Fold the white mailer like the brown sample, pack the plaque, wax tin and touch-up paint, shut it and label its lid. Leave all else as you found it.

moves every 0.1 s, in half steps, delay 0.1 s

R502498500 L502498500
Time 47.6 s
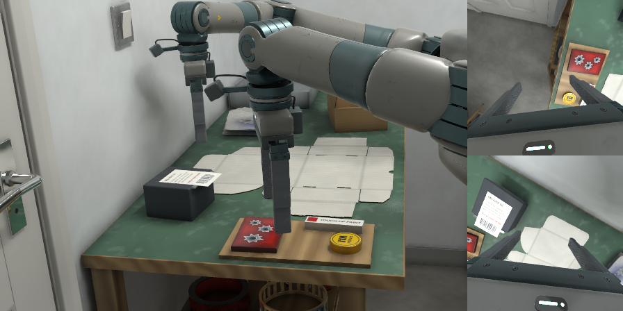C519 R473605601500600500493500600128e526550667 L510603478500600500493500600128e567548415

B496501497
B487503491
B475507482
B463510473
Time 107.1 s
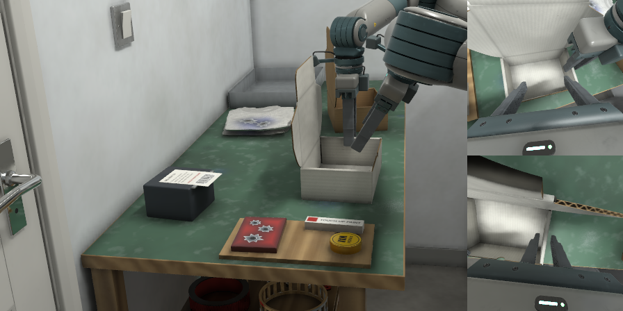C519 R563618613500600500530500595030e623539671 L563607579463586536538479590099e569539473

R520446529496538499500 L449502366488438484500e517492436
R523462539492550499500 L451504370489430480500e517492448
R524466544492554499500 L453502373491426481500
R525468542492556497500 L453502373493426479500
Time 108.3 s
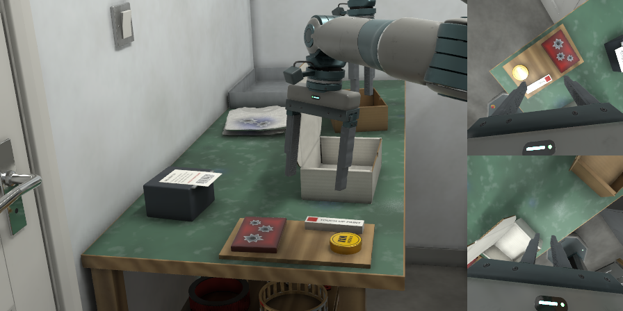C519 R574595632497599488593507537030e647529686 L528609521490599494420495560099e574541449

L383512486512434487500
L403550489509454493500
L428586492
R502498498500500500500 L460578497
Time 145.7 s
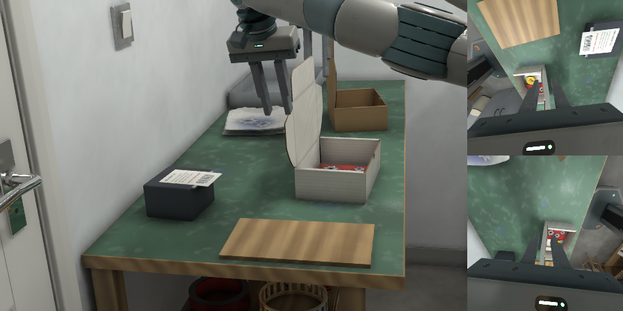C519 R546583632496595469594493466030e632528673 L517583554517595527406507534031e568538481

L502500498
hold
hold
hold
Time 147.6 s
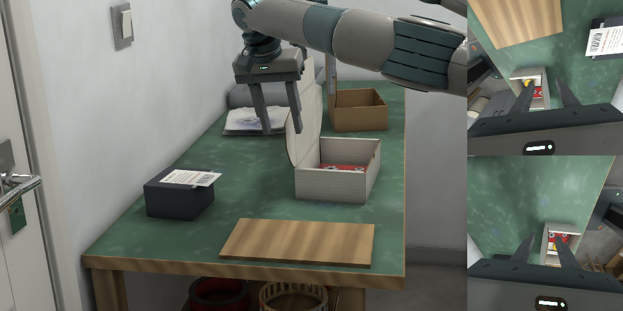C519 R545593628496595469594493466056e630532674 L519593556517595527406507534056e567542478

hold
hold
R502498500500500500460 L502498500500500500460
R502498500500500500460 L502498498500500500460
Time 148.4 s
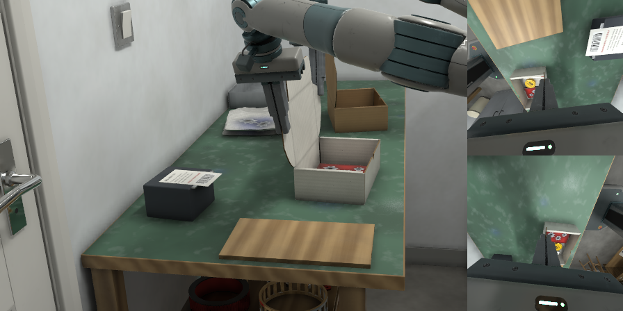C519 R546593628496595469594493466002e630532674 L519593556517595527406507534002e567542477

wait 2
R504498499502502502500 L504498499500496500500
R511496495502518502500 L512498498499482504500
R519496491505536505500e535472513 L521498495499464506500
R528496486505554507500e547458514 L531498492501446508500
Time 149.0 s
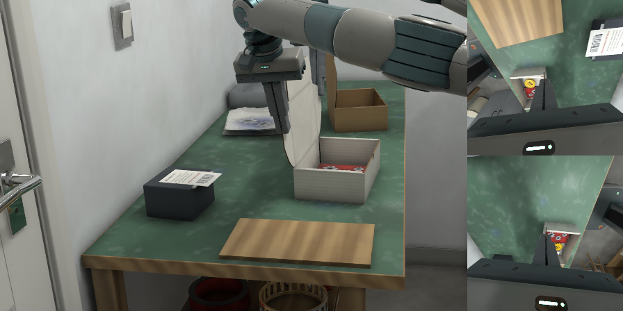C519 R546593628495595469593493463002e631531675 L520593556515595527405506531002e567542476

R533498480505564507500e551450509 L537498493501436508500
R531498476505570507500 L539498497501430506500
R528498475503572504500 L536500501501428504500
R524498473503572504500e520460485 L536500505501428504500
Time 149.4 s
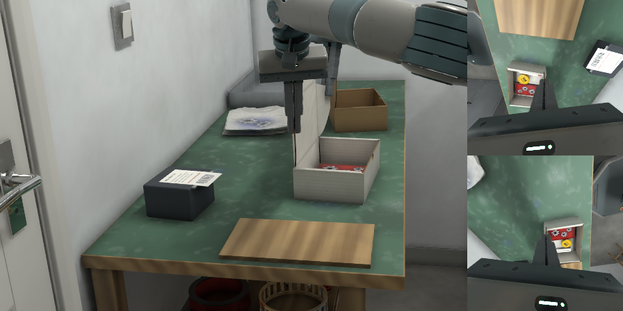C519 R550593625482595475577498436002e641523677 L524593555501595531400501500002e572536463

R522500473501572504500e506472483 L535500507502428502500
R520500470501572506500e499476478 L535500511503428504500
R518502468501572508500e495464465 L535502513505428507500
R519504466502570514500e489468462 L537504513509430511500
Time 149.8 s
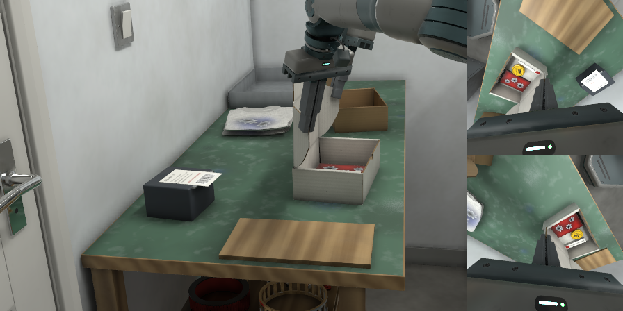C519 R555593620469594489536501407002e645516675 L531593556482594528412498452002e577528459

R519508464502568518500e486462454 L537508513512432514500
R519512464501566524500e485456444 L539512513516434518500
R521514464500564528500e476460438 L539514513519436523500
R521518464499560534500e465478443 L539518511523440525500e513468542
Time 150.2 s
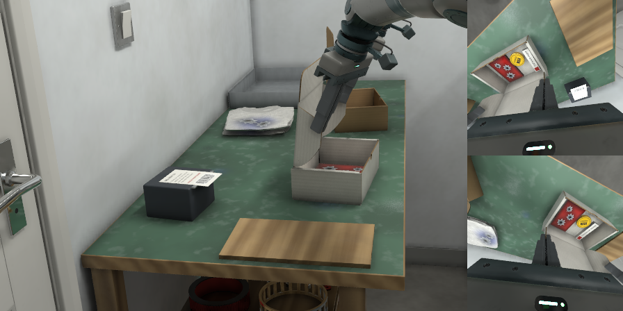C519 R558595614457590506493504400002e644508667 L537595559463590523441496419002e582517462

R520522468499556538500e453490443 L535522511527446528500e492498541
R521528477503538541500e450506455 L530528504524462531500e484514532
R522530485507520541500e445524470 L527530498522480535500
R523530491511506540500e445532476 L525530491517492537500
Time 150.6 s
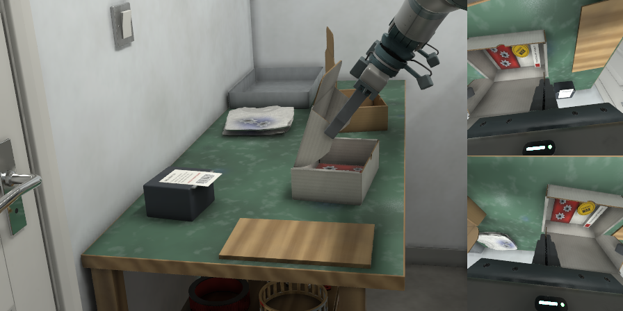C519 R561599608442578523461499408002e638505657 L544599561441578519471501404002e583514469

R523530493511502536500 L523528493514496534500
R517520494507502525500 L515518494509498523500
R508510497 L506508497
hold
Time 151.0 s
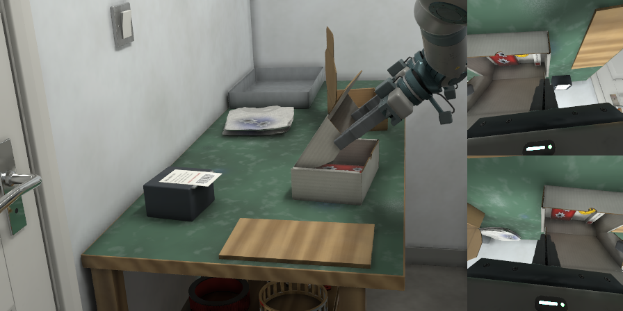C519 R565604607427562529460496409002e628510652 L547604560425561524473505404002e579518473

hold
L502498500500498500500
hold
hold
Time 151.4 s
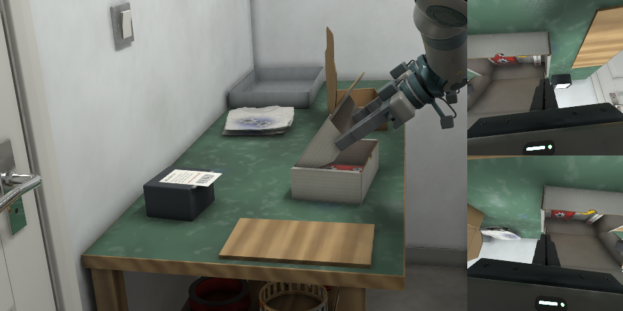C519 R565604607426560530459495409002e627510651 L548604560424560525473505404002e579519474

R502500500500500500540
R502500500500500500540
R502500500500500500540
R502498500498500502519
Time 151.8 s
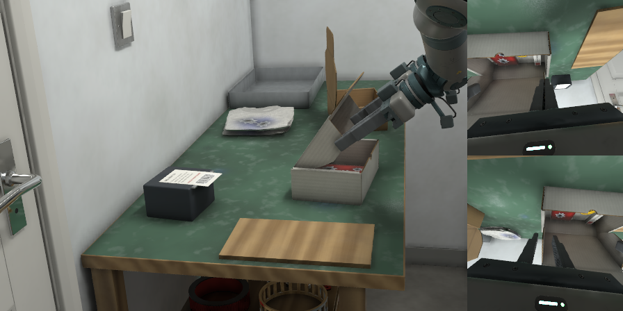C519 R565605607426561530460496409042e627510651 L548604560425561525473505404002e579519474

hold
hold
R504494501500500498500
R524472501496496481500
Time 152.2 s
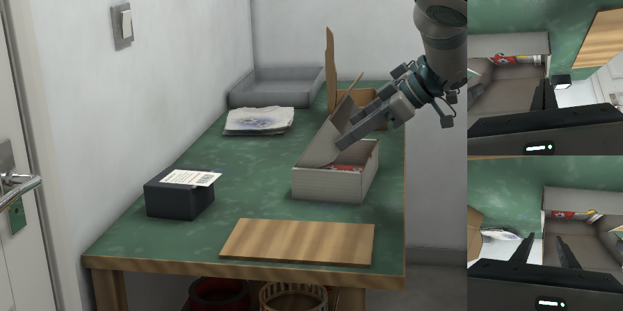C519 R565604607426560529460495409056e627511652 L548604560425561524473505404002e579519474

R546444502495490461500
R553438523504476454500e618450566
R544452546516460458500
R526466560525448463500e581520590
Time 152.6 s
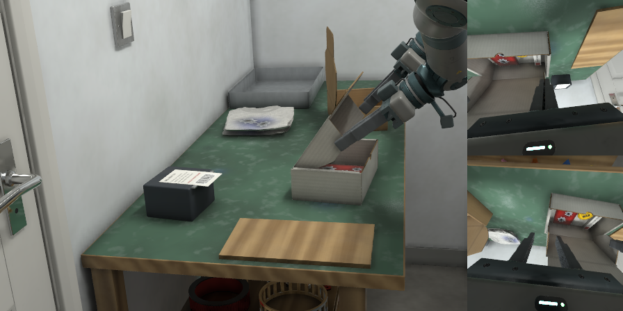C519 R571597608436573525465501406056e641504659 L548604560424561524473505404002e579519474

R510468560531444466500e560532581
R494458542531440468500e539524552
R481446522530438470500
R471436506528438470500
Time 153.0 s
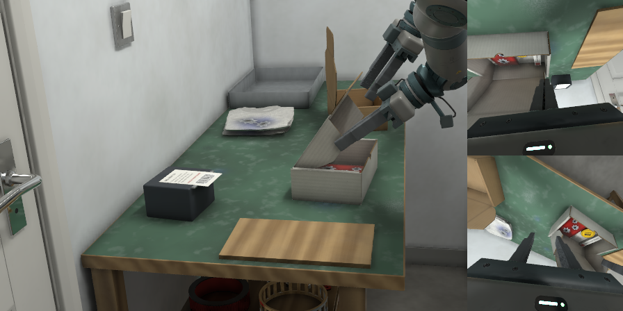C519 R573590619447583518505524403056e654507672 L548604560424561524473505404002e579519474

R467434502528438470500
R466436499528438471500
R467442493528438471500
R463454477526436473500 L502498498
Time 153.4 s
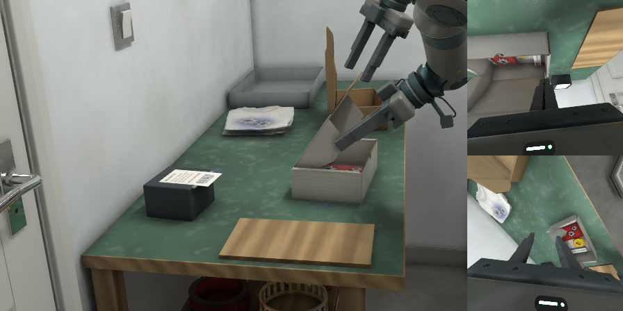C519 R567579620458590514545534418056e654506672 L548604560424561524473505404002e579519474

R459468458524434475500e440498454
R458478440521432477500e433502447
R457486430519434478500e427504440
R459492412514448484500e425504427
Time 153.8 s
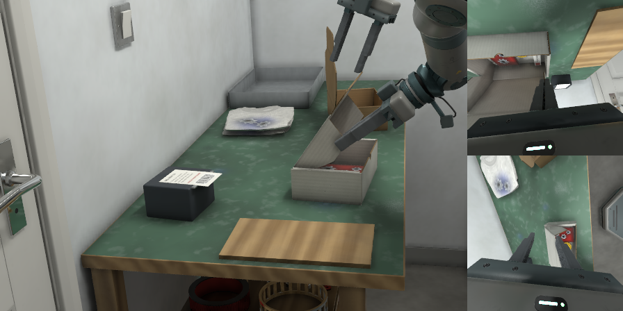C519 R559573612467594512579534449056e644506665 L548604560424561524473505404002e579519474

R463496398509466491500e428498418
R489508414504484497500e454496439
R520518444
R538534475
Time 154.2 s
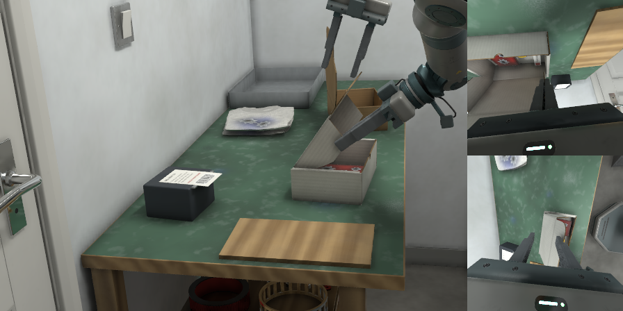C519 R554573596471595511589531467056e632505652 L547604559424561524473504404002e579518474

R542546486
R532558490 L502498500500500500500
R519562494
R510546497
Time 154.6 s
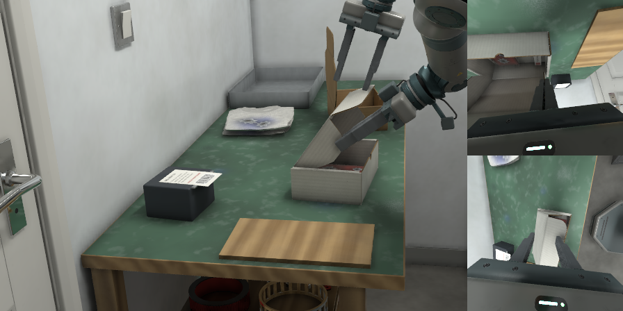C519 R560580594470595511589531468056e633506652 L548604560424560525473505404002e578519474

hold
R504508501 L502496500
hold
hold
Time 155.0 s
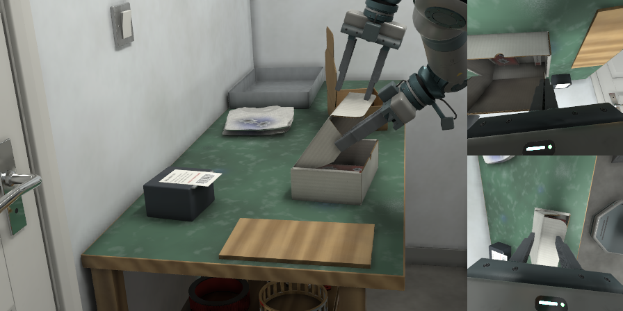C519 R561585593471595511589531467056e631507653 L548604560424560525473505404002e578519474

hold
L502498500500500500518
hold
hold
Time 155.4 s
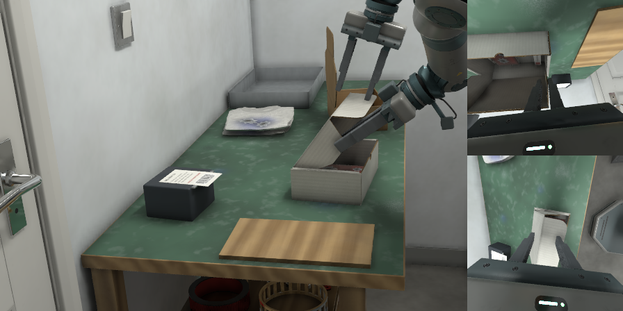C519 R561586593471595511589531467056e631508653 L548604560424560525473505404020e579519474

hold
L506504499497500492500
L519512494493500475500e510488485
L532520490489502460500e515482476
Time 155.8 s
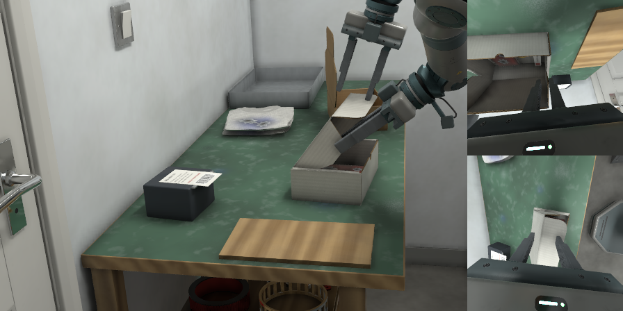C519 R561586593471595511589531467056e631508653 L548605559426562524473505404020e579519474

L536524487488502454500e516484470
L526520475492512455500e516494440
L500514458506528458500e519524377
L479510447517538466500
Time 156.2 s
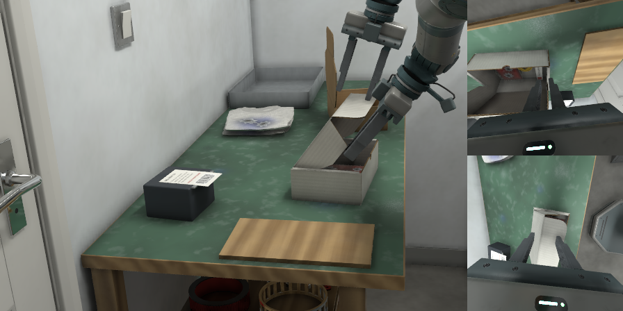C519 R561586593471595510590530467056e631508653 L553609557443579521472505404020e582516468

L477526459517530478500
L489544480
L498554498
L504548503e481528509
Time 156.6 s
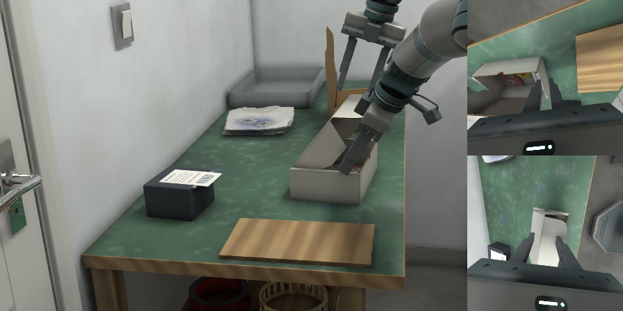C519 R561586593471595511590531468056e631508653 L549615550462585536457518412020e583525447

L504530501
hold
L502522498
hold
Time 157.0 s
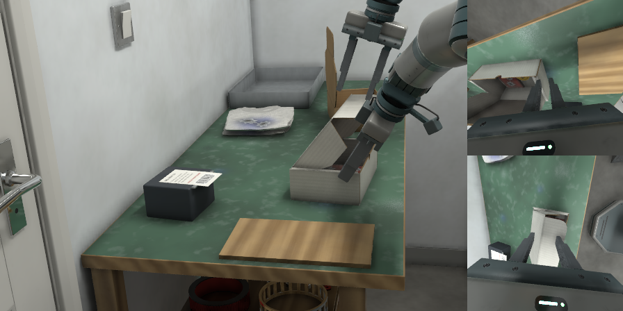C519 R561585593471595510589531467056e631508653 L549617550461584538457520412020e581528447

hold
R470522512502500502500
R447540519501502504500e473524492
R449554517503502508500
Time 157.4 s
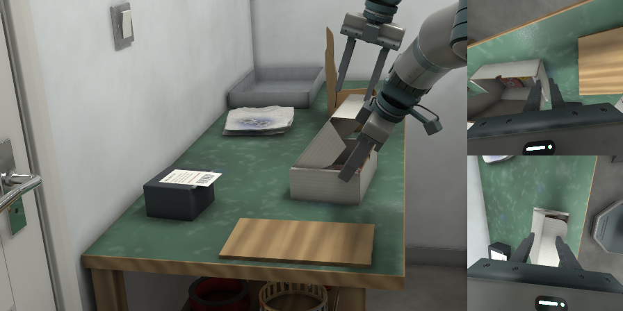C519 R561586593471595511589531468057e630508653 L549617550461583538457520412020e581528446

R470552510505502511500
R489550505504500513500
R496550503504500513500
R496548503504500513500
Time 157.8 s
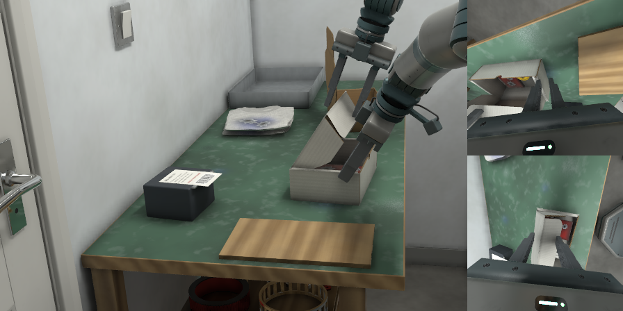C519 R554596595466593513587536468056e627512652 L549617550461584538457520412020e581528446

R497546504505500511500
R504546501
R508552499
R512558498499500496500e480520497
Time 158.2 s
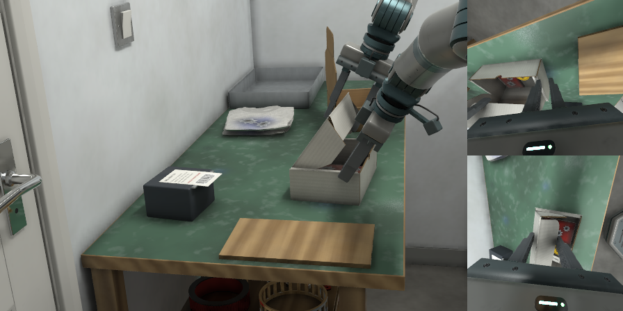C519 R554604595460590515585543468058e625513652 L549617550461584538457520412020e581528446

R512560498497500492500
R510548499
hold
R504516503499500494500
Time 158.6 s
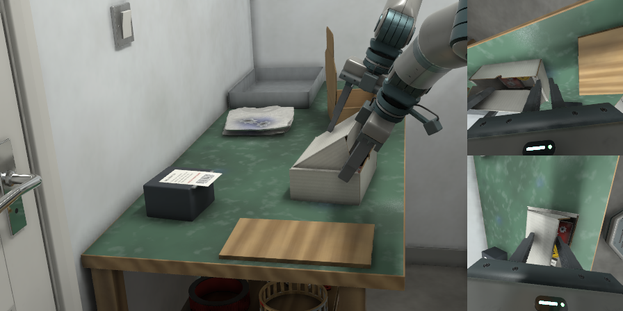C519 R556611594461591514585541468057e622516651 L549617550461584538457520412020e581528446

hold
hold
hold
hold
R512506500
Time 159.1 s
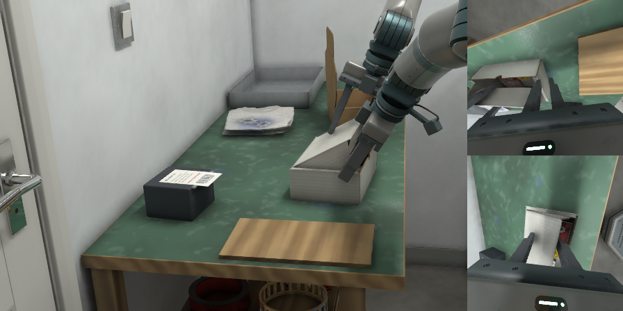C519 R556612594462591514586540468057e622516651 L550617550461584538457520412020e581528446

R525508495
R536506491
R538502487
R528500490
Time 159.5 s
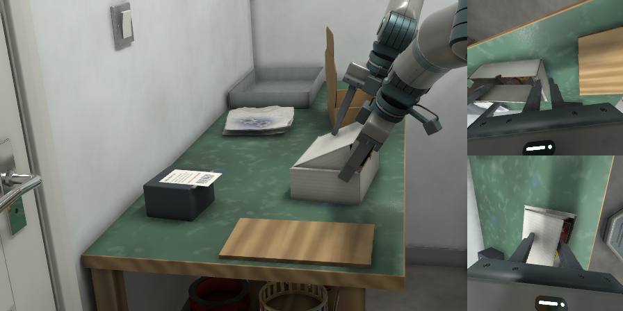C519 R559613593462592514586540468057e622516651 L549617550461584539456520412020e581528446

hold
hold
hold
hold
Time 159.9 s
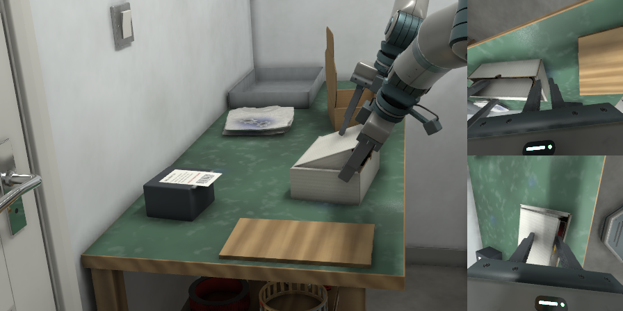C519 R562612592462592514586540468057e623515651 L550617550461584539456520412020e581528446

R520504489500504502520
R533510476501506506500
R536520475505506511500e489486462
R524528483507504511500e485492464
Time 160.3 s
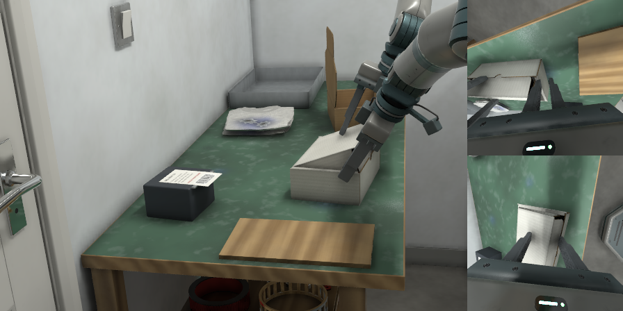C519 R564613591462591515585541467072e623514649 L550617550461584538457520412020e581528446

R515536492505500511500e482504469
R510540497503500508500 L503518496
R508540499501500506500 L503500494
R506536499502500502500 L502478488
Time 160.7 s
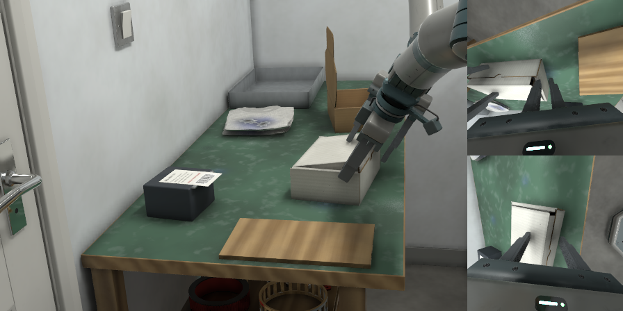C519 R568618588455588519581548467078e620513643 L550617550461584539457520412020e581528446

R504522501 L502446482e526464489
L501418480e537454481
L504430486
hold
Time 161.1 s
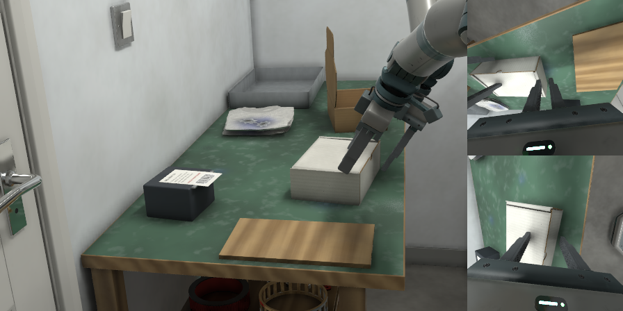C519 R568623588453586520580551467078e617516642 L549612548462585537457519412020e585524444

hold
hold
hold
hold
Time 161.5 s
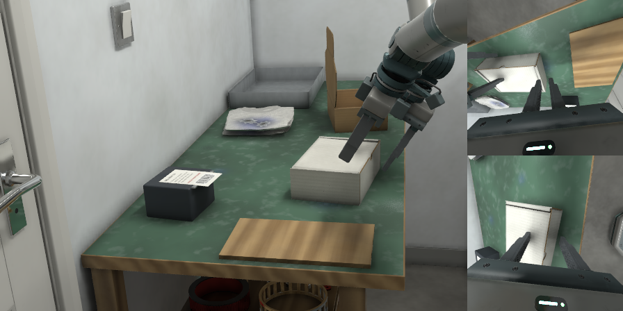C519 R568623588453586520580551467078e617516642 L549605547461585536457518412020e587521443

hold
L502500502
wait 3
R501456504494500485500 L477502503486516502540
R499414506487504474500 L455504502471532504500
R492406513481520475500 L437504504461544507500
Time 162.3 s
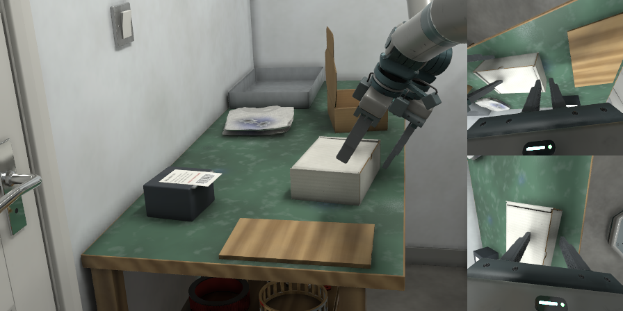C519 R569622588455587519581549467077e618515643 L548606547462585535455516412021e587521444

R489438521480540481500e523488521 L435504503457546508500
R484472528483554488500 L431504503458548513500
R478488531485560492500 L427504500459548517500
R477494533485562494500 L425502500461548521500e478502562
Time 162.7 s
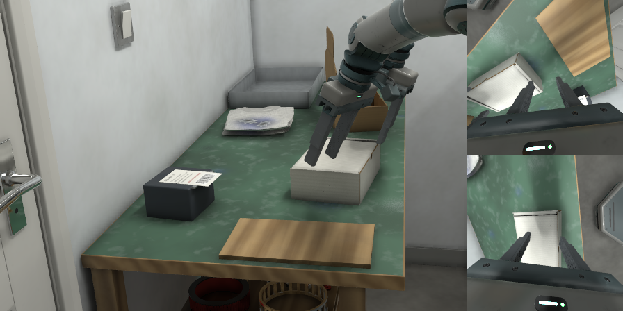C519 R566609592472595516575532442077e625511648 L535607548466591521429490430060e582521454

R475496533485562494500 L425502502461548523500e482500562
R477496535485562494500 L425500506464548527500e485500554
R475498535485562494500 L425500506468548530500
R475498533487562494500 L421498505469548534500
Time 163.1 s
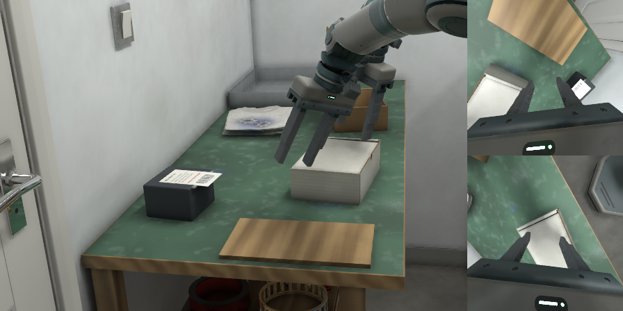C519 R562608597481597516552523418077e624513650 L522608548459590512416468455060e579521464

R476498531487562494500 L420498507473548537500e479528517
R476496529485562494500 L422496510477548539500e476542501
R476496531485562494500 L422496510481546540500
R474498531485562494500 L420494511484546542500
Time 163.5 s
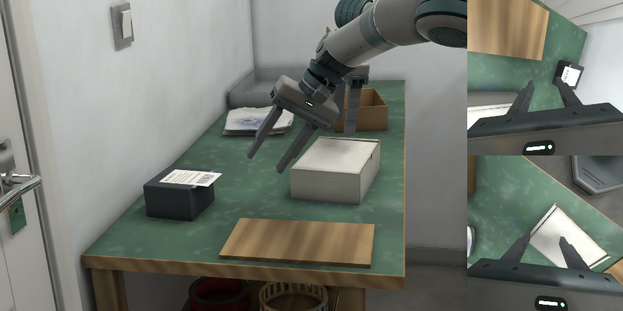C519 R556608604492599511512512401077e622516651 L506608550442580512419442493060e577524467

R474498531484562496500 L419494513488546543500e482552471
R474496531484562496500 L415494515491542539500e476568471
R476496529487558494500 L414496513494536531500e476564483
R483496520491540495500 L436498508497522520500e483544494
